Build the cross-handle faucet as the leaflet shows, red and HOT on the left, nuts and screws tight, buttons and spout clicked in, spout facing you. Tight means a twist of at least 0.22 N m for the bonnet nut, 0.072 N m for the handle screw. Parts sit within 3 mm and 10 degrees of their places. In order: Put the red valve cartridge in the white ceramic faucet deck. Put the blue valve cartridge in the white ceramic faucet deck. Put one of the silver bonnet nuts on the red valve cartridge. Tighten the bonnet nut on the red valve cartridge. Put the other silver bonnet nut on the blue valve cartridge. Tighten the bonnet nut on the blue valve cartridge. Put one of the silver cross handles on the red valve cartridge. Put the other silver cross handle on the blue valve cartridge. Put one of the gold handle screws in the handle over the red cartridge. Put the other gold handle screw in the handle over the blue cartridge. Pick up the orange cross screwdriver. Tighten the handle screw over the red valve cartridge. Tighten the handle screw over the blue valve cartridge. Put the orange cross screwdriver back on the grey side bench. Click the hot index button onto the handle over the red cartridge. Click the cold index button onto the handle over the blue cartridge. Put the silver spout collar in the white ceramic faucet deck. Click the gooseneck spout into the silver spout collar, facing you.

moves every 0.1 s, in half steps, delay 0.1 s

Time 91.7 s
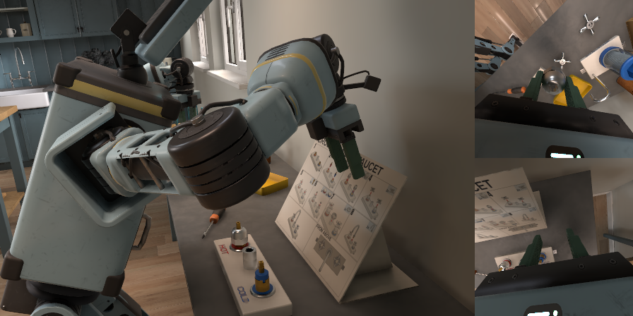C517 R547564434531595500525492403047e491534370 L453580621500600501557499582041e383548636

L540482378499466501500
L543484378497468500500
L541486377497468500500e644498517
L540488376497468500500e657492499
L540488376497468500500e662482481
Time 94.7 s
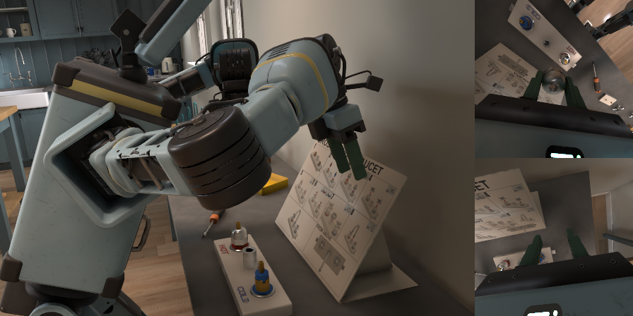C517 R548564430531595500525492403047e492534364 L498571482500600500434501575041e491522556

B498470500
B497468500
B497466500
B497466500
B497467500
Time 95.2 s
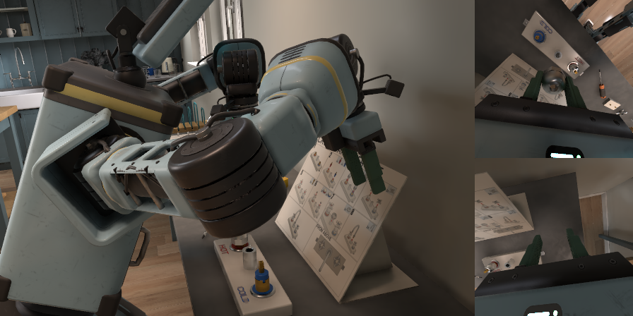C517 R550564412531595500525492403047e495534346 L501571464500600500434500575041e493522538

B497470501
B498473501
B498478500
B498483500
B499489500
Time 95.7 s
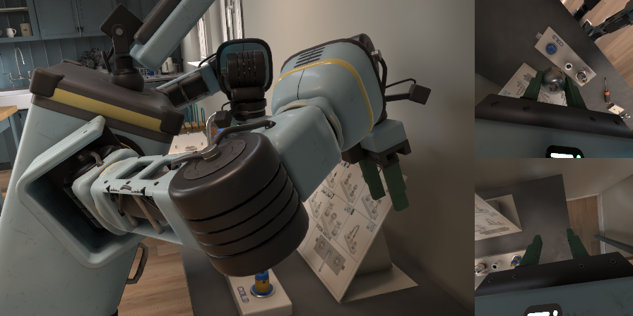C517 R553564397531595501525493403047e497534333 L503571449500600500434500575041e495522525

hold
hold
hold
hold
hold
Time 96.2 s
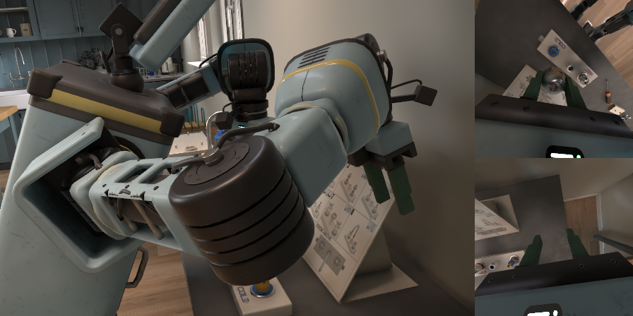C517 R553564396531595501525492403047e497534332 L504571448500600500434500575041e495522524

L500526497
L500556500
L500588500
L502610496
L500620494
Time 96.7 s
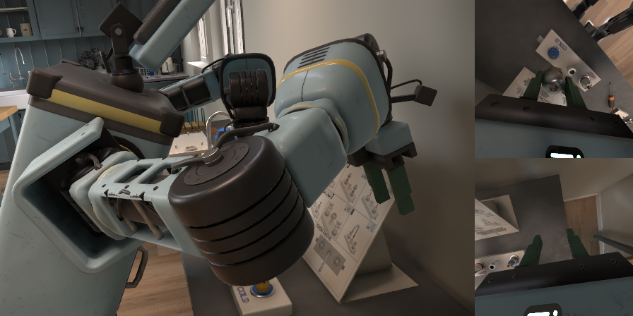C517 R553564396531595501525492403047e497534332 L504586448500600500434500575041e498531523

L500612494
L497588497
L499558499
L500528500
hold
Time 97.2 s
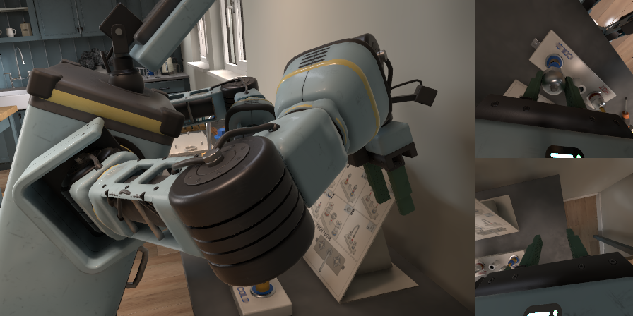C517 R553564396531595501525492403047e497534332 L504610446500600500434500575041e500542522

hold
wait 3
L501498501
hold
hold
hold
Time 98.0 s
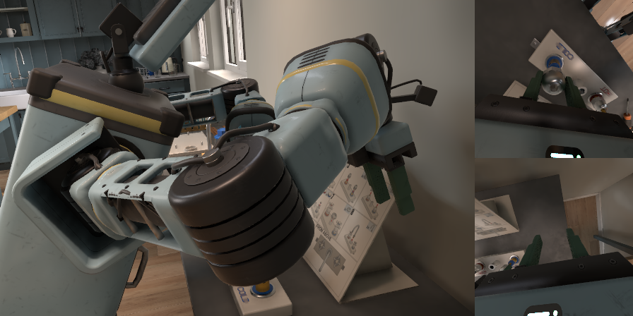C517 R553564396531595501525492403047e497534332 L504610447500600500434500575041e500542522

L500516503
L500534506
L501540504
L501536501
L500536500
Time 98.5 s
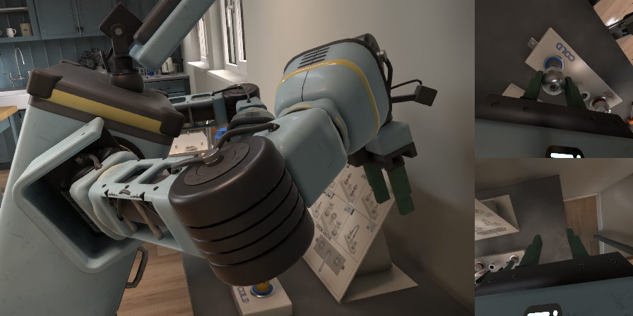C517 R553564396531595501525492403047e497534332 L504618447500600500434500575041e501546522

L499534501
L500526500
L500518500
L500510500
L500504500
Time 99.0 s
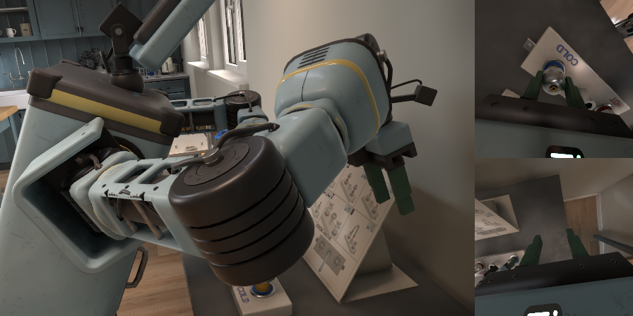C517 R553564396531595501525492403047e497534332 L504625447500600500434500575041e501550521

hold
hold
L500508500
L500518500
L500514500
hold
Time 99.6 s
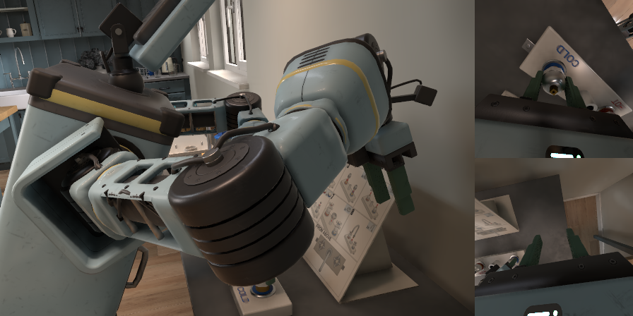C517 R553564396531595501525492403047e497534332 L504627447500600500434500575041e501551521

hold
L500504500500526500500
L500502500500558500500
L500502500501586501500
L500502500501604501500
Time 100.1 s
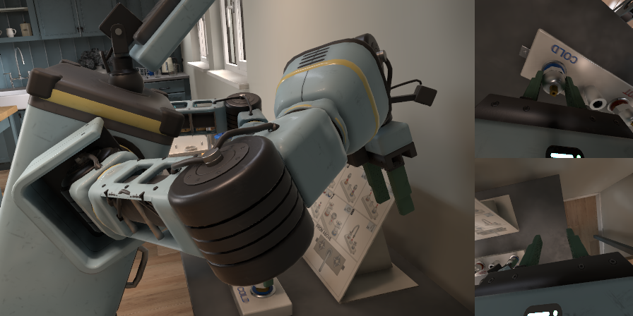C517 R553564396531595501525492403047e497534332 L504627447500600500467500595041e501551521

L500502500501612501500
L500502500501616501500e500494497
L501502499501616501500
L501502499501614501500
L501502499500614500500
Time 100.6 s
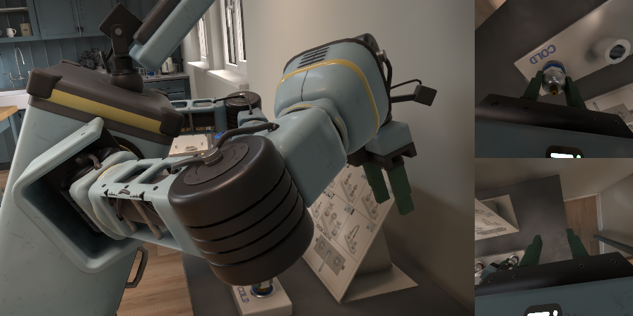C517 R553564396531595501525492403047e497534332 L504627448500600500568500574041e501551521

L501502499500616500500
L500502497500616500500
L500502497500614500500e500496494
L500502497500614500500
L500502497500616500500
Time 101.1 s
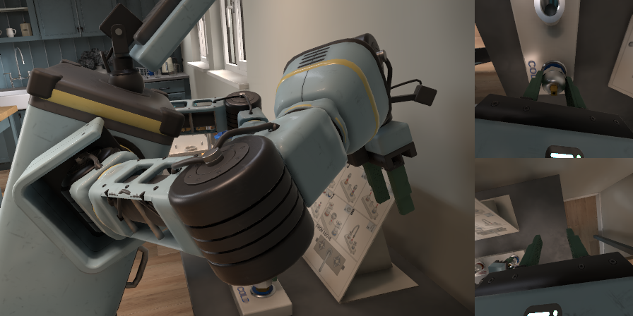C517 R553564396531595501525492403047e497534332 L504627448500600500597500475041e501550521

L500502497500616500500
L499502496501614501500
L497502497501614501500
L497502497500616500500e500496494
L497502497501616501500
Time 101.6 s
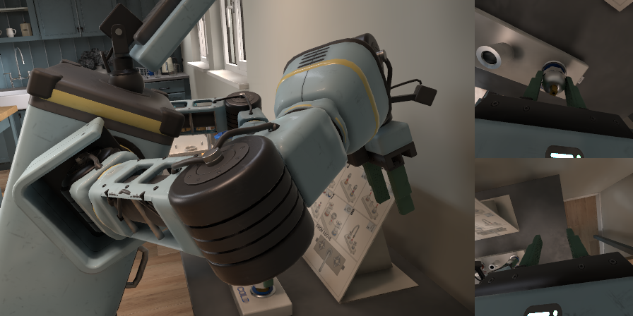C517 R553564396531595501525492403047e497534332 L504627448500600500522500403041e501550521

L497502497501616501500
L497502497501616501500
L497502500501614501500
L497502500501614501500
L497502500501612501500e500496497
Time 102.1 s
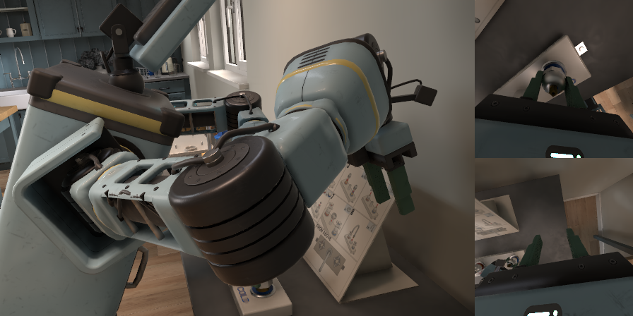C517 R553564396531595501525492403047e497534332 L504627447500600500424500435041e501550521

L497502500501590501500
L497502500501562501500
L497502500500534500500
hold
hold
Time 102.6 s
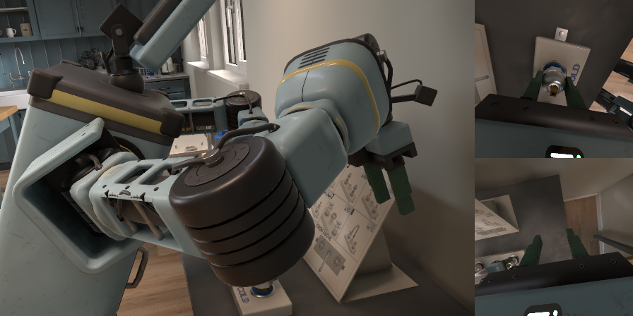C517 R553564396531595501525492403047e497534332 L504627447500600499402500481041e501550521

L499504501501500501513
hold
L500502500
hold
L500498500499494499500
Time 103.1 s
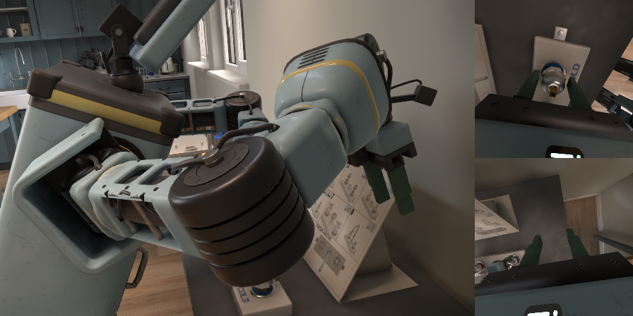C517 R553564396531595501525492403047e497534332 L504628447499600500402499481054e501550520

L500498500499472499500
L501498499500446500500
L501498499500420500500
L500498500500400500500
L500500500500394500500e500494497
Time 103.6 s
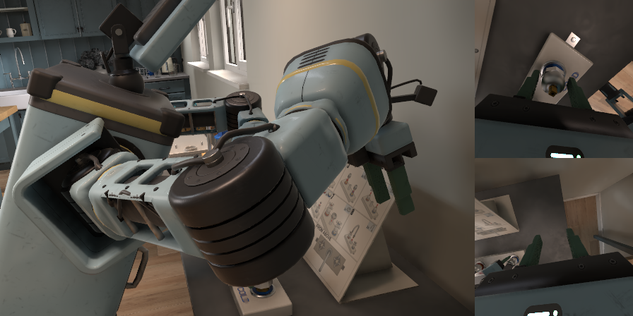C517 R553564396531595501525492403047e497534332 L504627447500600500429499429054e501550521

L500500500500392500500
L500500500500392500500
L500500500500392500500
L500500500500392500500
L500500500500392500500
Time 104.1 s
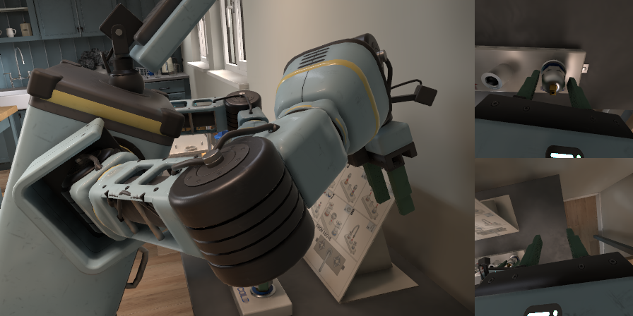C517 R553564396531595501525492403047e497534332 L504627447500600500524500403054e501550521

L501500501500394500500
L501500501500394500500e500496500
L500500500500392500500
L499500499500392500500
L499500499500392500500
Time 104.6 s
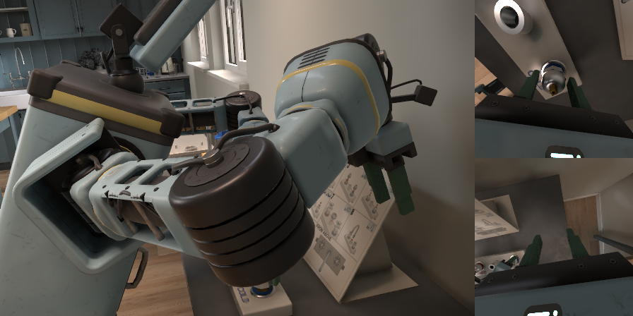C517 R553564396531595501525492403047e497534332 L504627447499600500595501470054e501550521

L500500500500392500500
L501500501500392500500
L500500500501392499500e499496499
L500500500501394499500
L499500499500394500500
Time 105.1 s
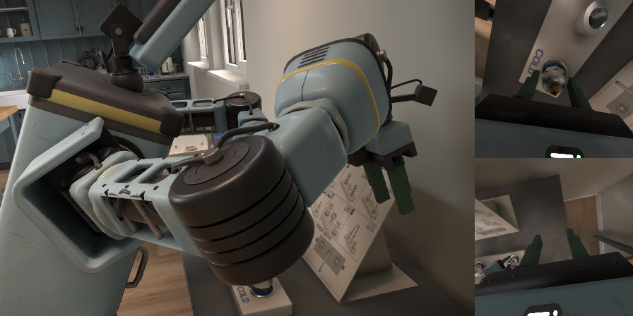C517 R553564396531595501525492403047e497534332 L504627447500600500575500566054e501550520

L499502501500392500500
L500500500500392500500e501496501
L500500500500392500500
L500500500501392499500
L500498500501392499500
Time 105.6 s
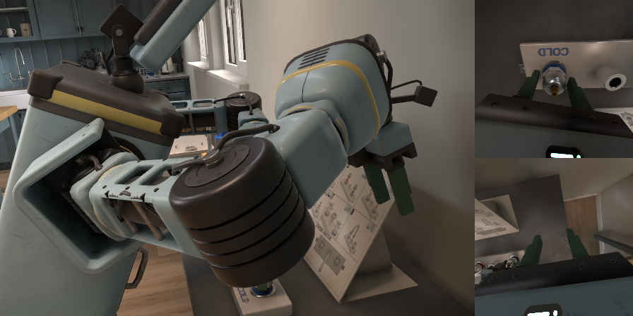C517 R553564396531595501525492403047e497534332 L504627447500600500482500598054e501551521

L500500500500396500500
L500500500500412500500
L500500500500430500500
L500500500500454500500
L500500500500474500500
